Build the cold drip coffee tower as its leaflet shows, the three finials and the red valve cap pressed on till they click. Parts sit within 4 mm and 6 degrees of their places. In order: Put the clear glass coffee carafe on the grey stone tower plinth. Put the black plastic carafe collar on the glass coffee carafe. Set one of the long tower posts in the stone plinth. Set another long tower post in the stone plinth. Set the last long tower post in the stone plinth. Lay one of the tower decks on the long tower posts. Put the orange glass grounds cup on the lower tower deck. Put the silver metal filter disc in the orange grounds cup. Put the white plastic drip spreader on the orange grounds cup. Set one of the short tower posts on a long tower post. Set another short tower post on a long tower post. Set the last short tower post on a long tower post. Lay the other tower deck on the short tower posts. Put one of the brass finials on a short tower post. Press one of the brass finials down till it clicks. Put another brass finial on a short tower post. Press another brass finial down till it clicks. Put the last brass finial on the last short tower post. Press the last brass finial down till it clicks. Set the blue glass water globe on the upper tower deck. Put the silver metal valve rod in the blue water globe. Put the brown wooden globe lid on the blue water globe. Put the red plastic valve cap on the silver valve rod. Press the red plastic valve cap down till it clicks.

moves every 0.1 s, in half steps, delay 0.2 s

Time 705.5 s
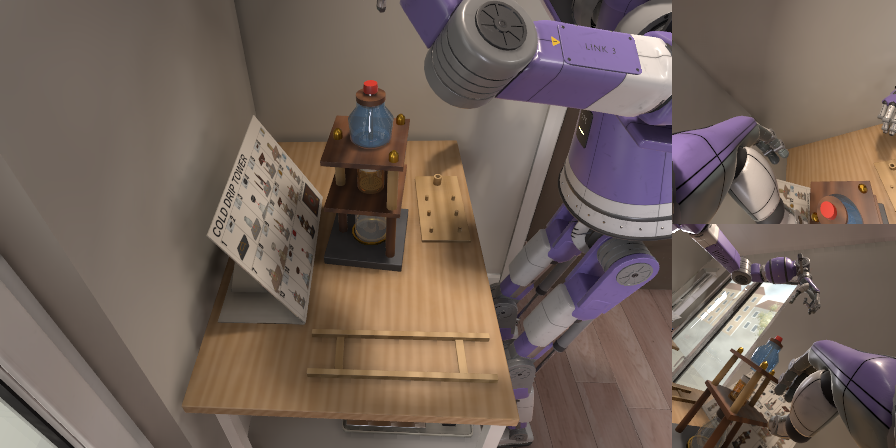C543 R563639514439562451452422461025t515527625i524567626m507566625r490540566e661634507 L510563461500600500532500405070t515496625i524411626m507411626r490460566e534554378

hold
hold
hold
hold
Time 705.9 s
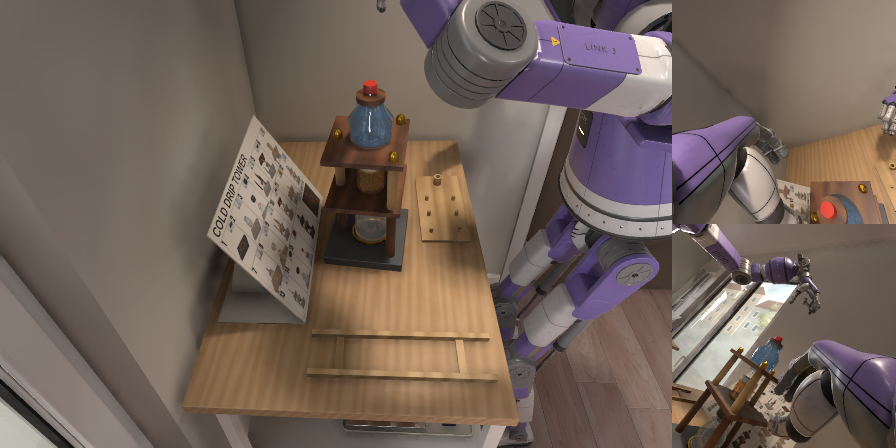C543 R563639514439562451452422461025t515527625i524567626m507566625r490540566e661634507 L510563461500600500532500405070t515496625i524411626m507411626r490460566e534555378

done
